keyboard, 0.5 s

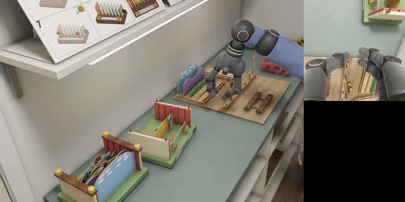R 213 643 1077, -23 97 12, -84 -26 48, 18, tips 0 -21 176, 15 19 178, -15 19 178. Base. Camera 1595, -4 52 85, 100 7 0

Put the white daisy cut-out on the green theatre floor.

> d72 r14 w103 k2 e2 l3
